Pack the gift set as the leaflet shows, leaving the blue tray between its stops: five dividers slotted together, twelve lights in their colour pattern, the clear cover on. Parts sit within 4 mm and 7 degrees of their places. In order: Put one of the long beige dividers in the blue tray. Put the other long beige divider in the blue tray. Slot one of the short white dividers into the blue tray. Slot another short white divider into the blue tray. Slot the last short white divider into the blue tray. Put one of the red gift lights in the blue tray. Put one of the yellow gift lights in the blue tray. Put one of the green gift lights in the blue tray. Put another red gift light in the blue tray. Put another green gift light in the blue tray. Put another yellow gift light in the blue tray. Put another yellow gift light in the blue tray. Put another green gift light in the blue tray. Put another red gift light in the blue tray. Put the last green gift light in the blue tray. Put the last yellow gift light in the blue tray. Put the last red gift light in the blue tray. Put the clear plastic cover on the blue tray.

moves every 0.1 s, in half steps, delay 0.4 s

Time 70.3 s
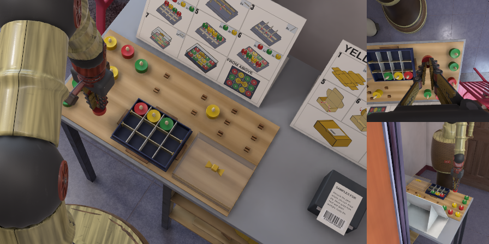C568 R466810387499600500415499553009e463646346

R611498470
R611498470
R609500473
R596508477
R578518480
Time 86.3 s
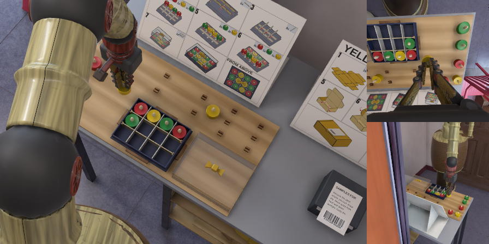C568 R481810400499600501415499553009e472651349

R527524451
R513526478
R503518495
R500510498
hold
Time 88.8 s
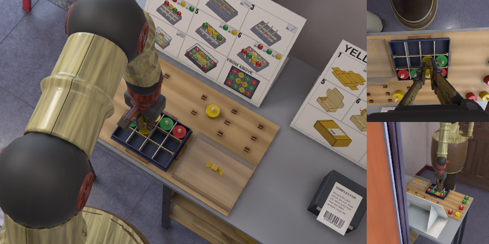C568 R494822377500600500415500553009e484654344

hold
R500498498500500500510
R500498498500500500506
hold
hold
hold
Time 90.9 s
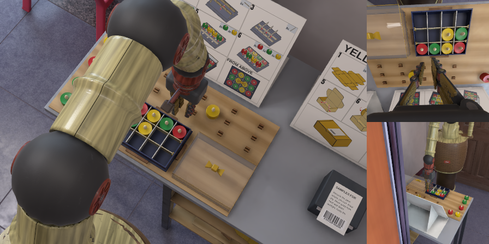C568 R521814386499600500415499553020e499653342

R515512504
R502506502
R498502498
hold
hold
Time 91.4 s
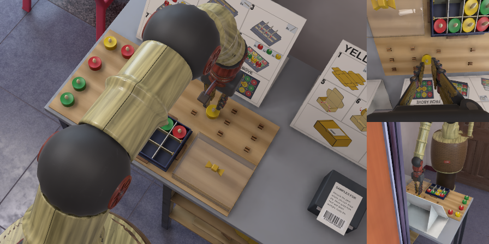C568 R540816391499600500415499553020e510659342

hold
hold
hold
R496496499
hold
R496496499
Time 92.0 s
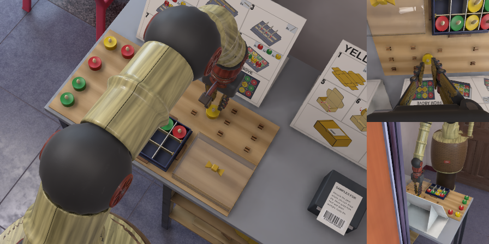C568 R541817391500600500415500553020e510661343

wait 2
R498512498
R499524496
R499530496
R500518500502500500486
R498512498
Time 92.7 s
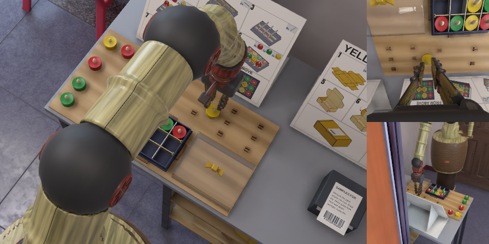C568 R541817392500600500415500553020e510661343

R498504498
hold
hold
hold
hold
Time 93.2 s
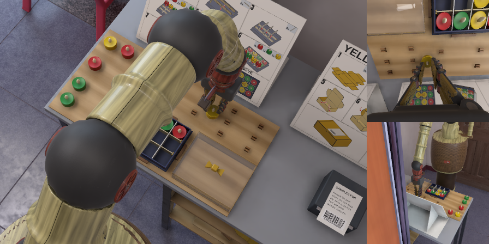C568 R541823392500600500415499553020e511665344

hold
hold
R498496498500500500497
R498496498500500500497
R498496498500500500497
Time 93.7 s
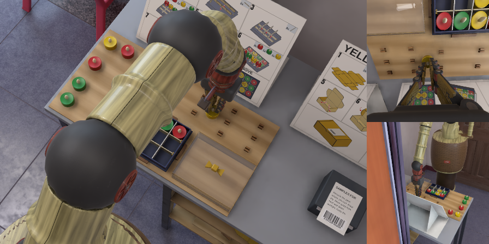C568 R541824391500600500415499553009e511666344

R498496498500498500497
R498496498500500500497
R500492498500500498497
R497474496500500498497
R493452495500500500497
R472436486500500500497
R445438472
R416454457
R399472447
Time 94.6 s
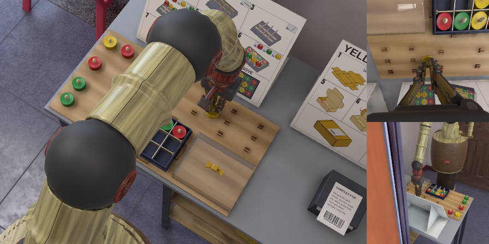C568 R541822391500600500415500553009e510664344

R392488442
R392496444
R400506445
R414514453
R444522468
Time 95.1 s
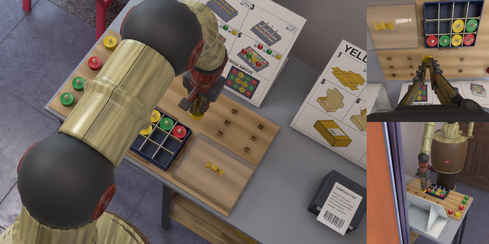C568 R523810382501600500415500553009e498648338

R471526484
R493522495
R499512496
R502502498
hold
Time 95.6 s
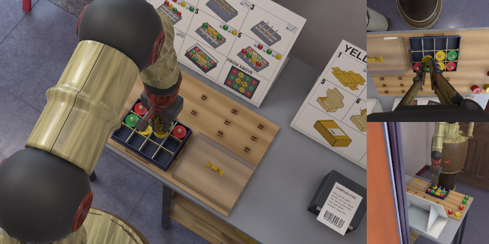C568 R504813372501600500415501553009e489646338

hold
hold
hold
R502498498
hold
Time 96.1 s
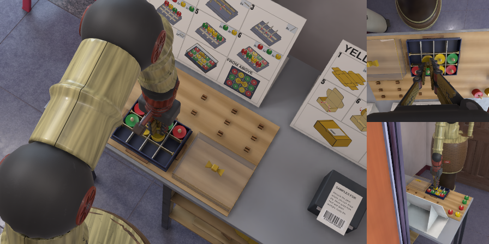C568 R503816372500600500415500553009e490649339

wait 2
R500500498
R500504498
R500506498
R500508498
R500508498
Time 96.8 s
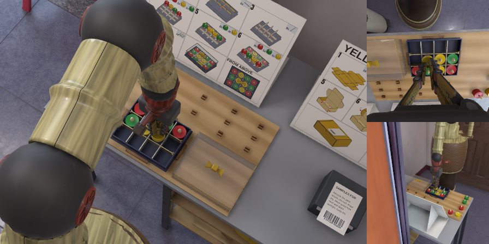C568 R503816372500600500415500553009e490649339

R500508498
R502506500
R502506498
R500508498
R500508498
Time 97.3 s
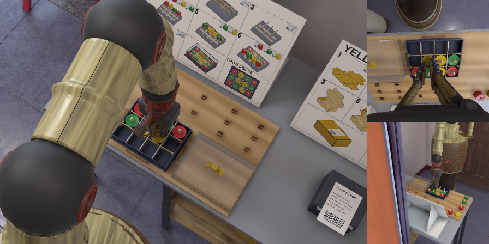C568 R503819372500600500415500553009e490651340

R500508498
R500508498
R500506498
hold
hold
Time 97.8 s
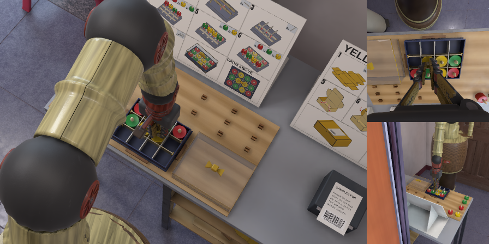C568 R503822372500600500415500553009e491653341

R500498498500500500506
hold
hold
hold
hold
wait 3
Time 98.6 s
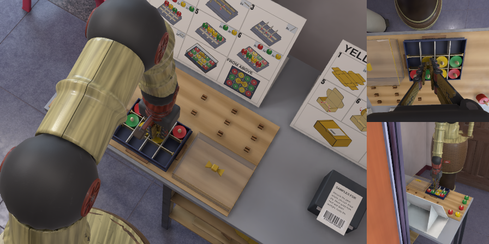C568 R503823372500600500415500553009e491655342

R500486500500500500505
R500468500
R485454510
R459454525
R432466543
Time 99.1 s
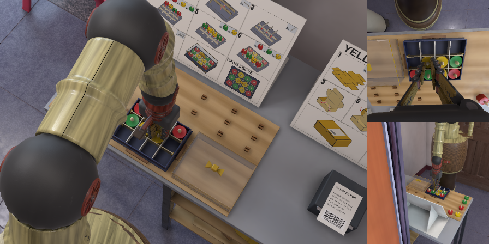C568 R503823372500600500415500553016e491655342

R414482558
R403494566
R399498569
R399498567
R401498566
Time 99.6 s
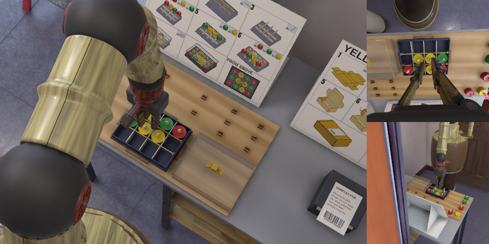C568 R491814379501600500415501553020e481648343

R403498566
R403498566
R407498563
R412498558
R431502547
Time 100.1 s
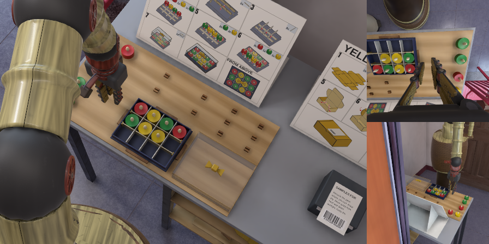C568 R469814395501600499415502553020e467651349

R456508531
R480512511
R494510503
hold
R502500500502500502500
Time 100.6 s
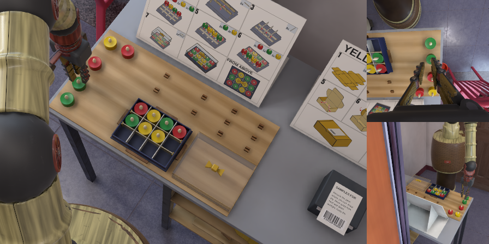C568 R447816410501600499415502553020e452658355

hold
hold
R502496498
hold
hold
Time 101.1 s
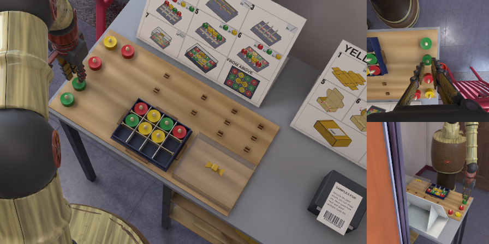C568 R445817411500600500415500553020e451659356

R503496495
R503494495
hold
R502496498
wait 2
R504510499
R506524499
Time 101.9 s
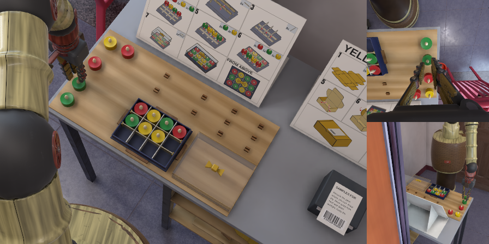C568 R446817411500600500415500553020e452659355

R506530499
R502520500500500500487
R502510498
R501504496
hold
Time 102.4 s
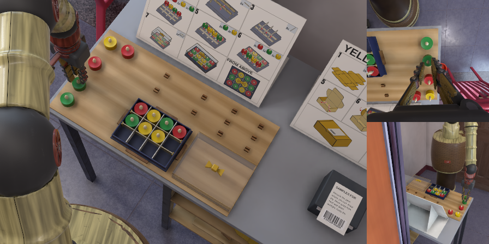C568 R446821411500600500415500553020e452661357

R502498498
hold
hold
hold
hold
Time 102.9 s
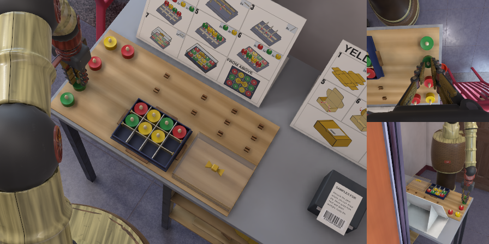C568 R447824411500600500415500553015e452664358

R500498498502502500497
R500498498502502500497
R500498498500500500497
R502498498
R502498498500500502497
R502498498500500502497
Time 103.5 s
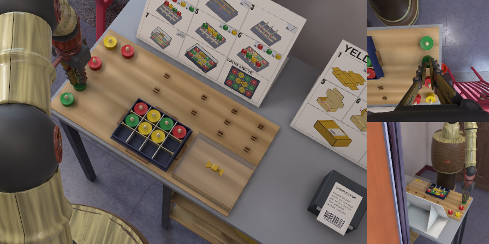C568 R447824411500600500415500553009e452664358

R502496498500500500497
R502496498500500500497
R502494498502500500497
R502474498502500500497
R505452493500500500497
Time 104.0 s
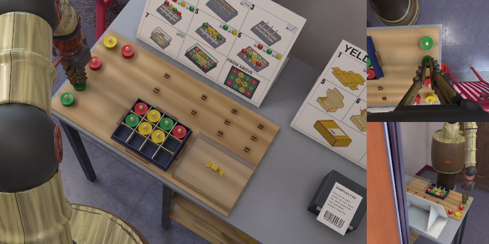C568 R447824411500600500415500553009e452664358

R525436482500500500497
R551438464500500500497
R576452445
R593472435
R600488430
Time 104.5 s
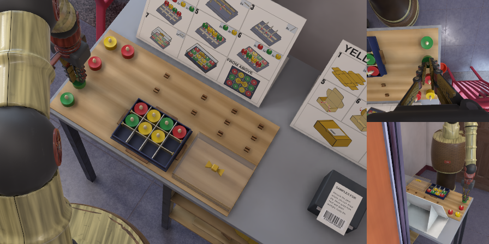C568 R447818411500600500415500553009e452661356

R602496429
R600496430
R600498428
R602496427
R602498427
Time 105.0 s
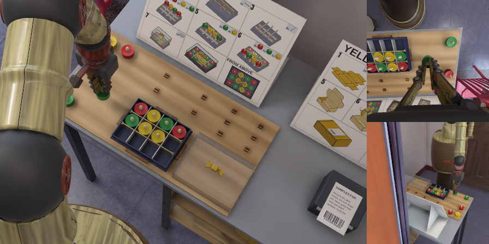C568 R467810397499600501415499553009e464649348

R602498427
R600498430
R593506435
R580514443
R555524461
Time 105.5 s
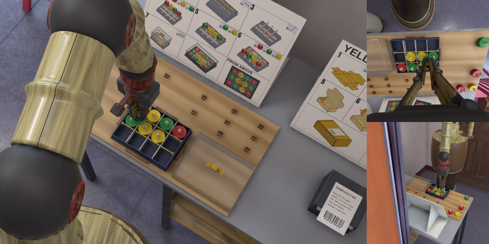C568 R492810379499600501415499553009e480645341

R527526481
R507522493
R500512498
hold
hold
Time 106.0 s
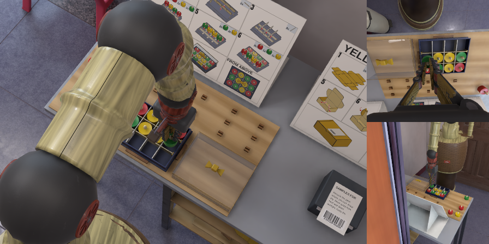C568 R512814366499600501415499553009e496646335

hold
hold
hold
R498498500
hold
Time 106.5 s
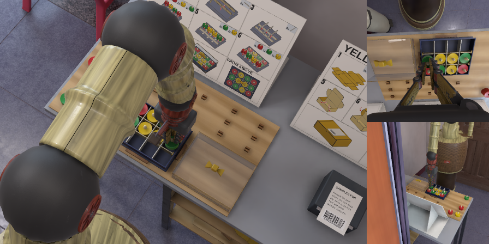C568 R512816366500600500415500553009e497648336

R498498498
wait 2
R498500498
R498504498
R498506498
R500506498
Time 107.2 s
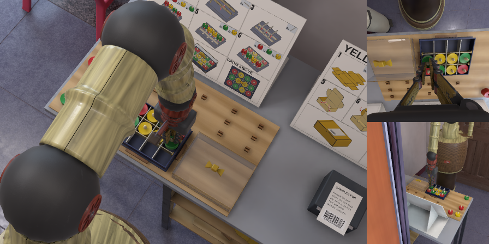C568 R512817366500600500415500553009e497649336

R500508498
R500508498
R500508498
R497506496
R497508496
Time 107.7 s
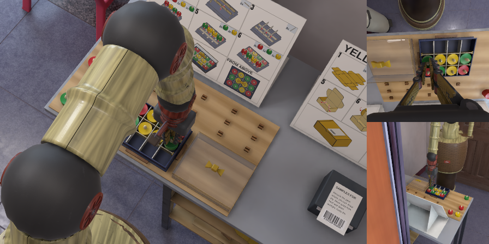C568 R512818366500600500415500553009e497650337

R500508498
R500508498
R500506498
R500504498
hold
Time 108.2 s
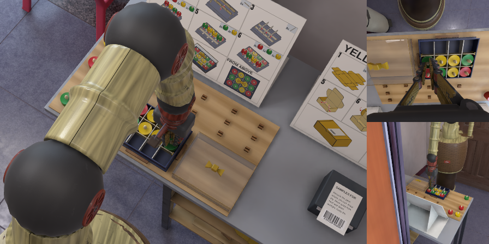C568 R511821366500600500415500553009e497652338

hold
R500498498500500500510
R500498498500500500506
Re494510499
hold
hold
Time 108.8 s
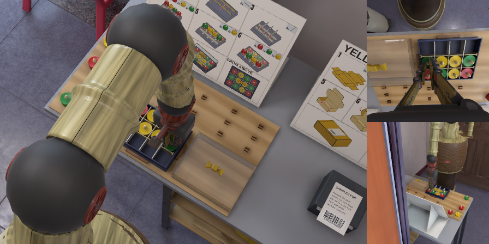C568 R511823366500600500415500553009e498654339

hold
R500494500500500500505
R498476500
R495458505
R475452524
R455462548
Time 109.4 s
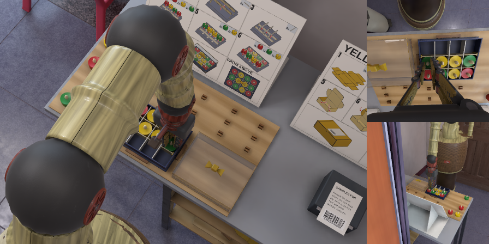C568 R512823366500600500415500553015e498654338

R434478571
R422490585
R417496590
R417498590
R419498588
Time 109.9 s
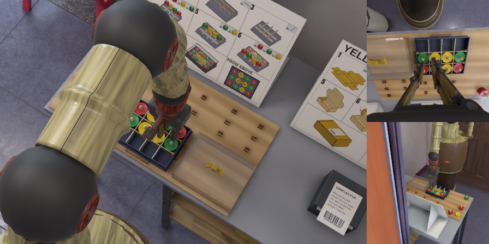C568 R507815371500600500415500553020e493648338

R419496590
R419496590
R419498590
R421498589
R421498587
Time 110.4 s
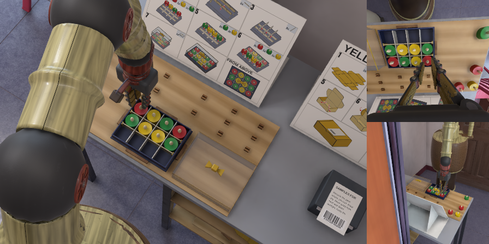C568 R487815393501600499415501553020e478652348

R426496583
R435498573
R454504552
R472512529
R491512509
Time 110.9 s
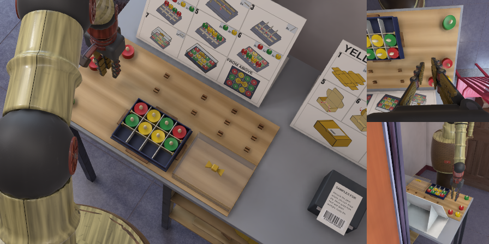C568 R467815416501600499415501553020e464659357

R500508502
R502500500
hold
hold
hold
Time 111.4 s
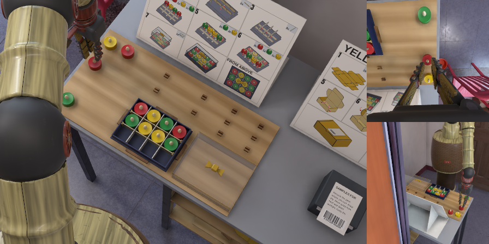C568 R456817428500600499415501553020e458666362

hold
R503496495
hold
hold
hold
R504510499
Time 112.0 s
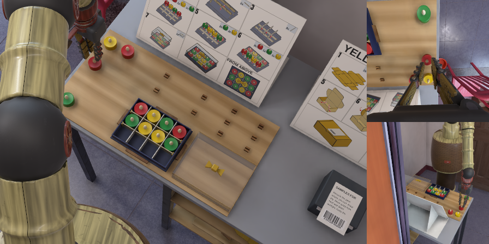C568 R456817428500600500415500553020e458667362

R504524499
R504530497
R502520498500500500486
R502510498
R502504498
hold
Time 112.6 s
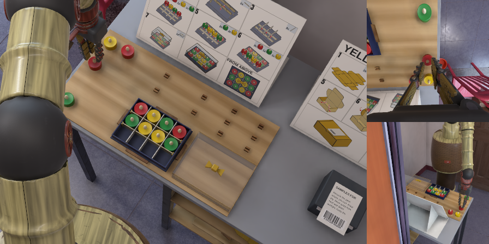C568 R456820428500600500415500553020e458669363

hold
R502496498
hold
hold
R502496498502500500497
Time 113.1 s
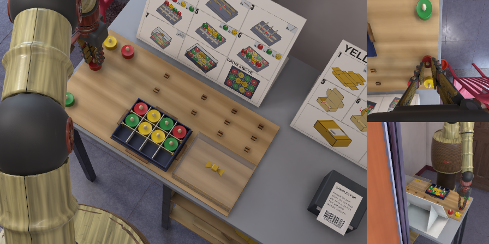C568 R457824428500600499415501553017e458672364

R502496498502500500497
R502496498500500500497
R501496496500500500497
hold
hold
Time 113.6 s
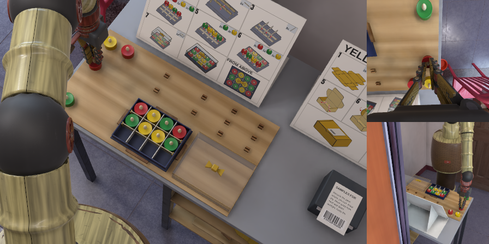C568 R457824428500600500415500553009e458671363

R502476498500500500497
R503456493500500500497
R509438478500500502497
R519440452498500502497
R531450428498500500497
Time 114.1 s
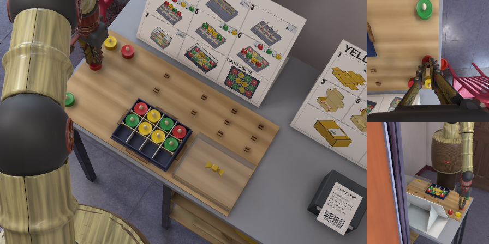C568 R457824428500600500415500553009e458671363

R540466409500500500497
R544484396
R546492394
R544496394
R544498396
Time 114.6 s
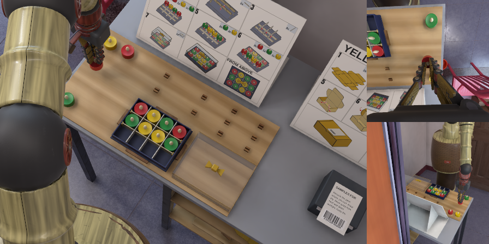C568 R461811418500600500415500553009e462655355

R544498394e527482463
R544500396e529484465
R538506407e527494476
R531516426e523504490
R519526454e514520502
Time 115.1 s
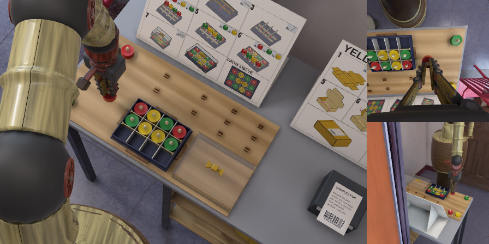C568 R472810392499600501415499553009e469647345

R509526478
R503516493
R502506498
R502500498500500500500
R501498496
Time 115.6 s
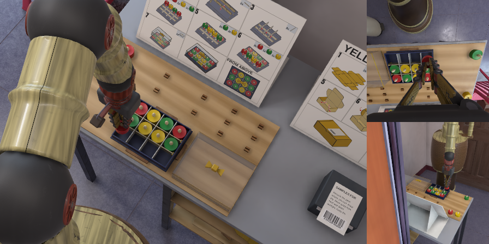C568 R479814375499600501415499553009e474646340

hold
hold
hold
R502500498
R500504498
